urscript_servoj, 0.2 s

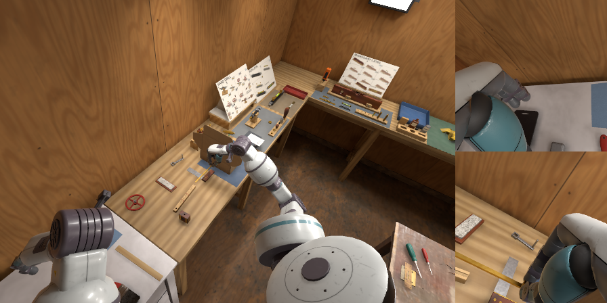R joints -10 35 73 122 54 -85 10, 304 -759 165, 14 -1 -99, 79 -60 12, 0, tips 23 47 153, 25 67 156, 9 56 79. L joints 121 13 -58 95 61 -114 67, 692 -94 538, 0 0 -100, -100 0 0, 119, tips 22 14 152, 30 -130 154, 6 -130 154. Torso joints 483. Base. Camera 370 128 1191, -11 -69 -72, -99 5 11
servoj([-0.1771, 0.6086, 1.2766, 2.1327, 0.9419, -1.4827, 0.1729]) # right
rq_move(255) # right
set_thumb([0.023, 0.047, 0.153]) # right
set_index([0.025, 0.067, 0.156]) # right
set_middle([0.009, 0.056, 0.079]) # right
servoj([2.1062, 0.2317, -1.0094, 1.6502, 1.0688, -1.9916, 1.1669]) # left
rq_move(0) # left
set_thumb([0.022, 0.014, 0.152]) # left
set_index([0.030, -0.130, 0.154]) # left
set_middle([0.006, -0.130, 0.154]) # left
set_torso([0.483])
set_base([0.000, 0.000, 0.0000])

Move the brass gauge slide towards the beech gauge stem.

servoj([-0.2103, 0.4896, 1.2818, 2.1737, 0.9512, -1.4427, 0.1107]) # right
set_thumb([0.027, 0.063, 0.148]) # right
set_index([0.027, 0.052, 0.150]) # right
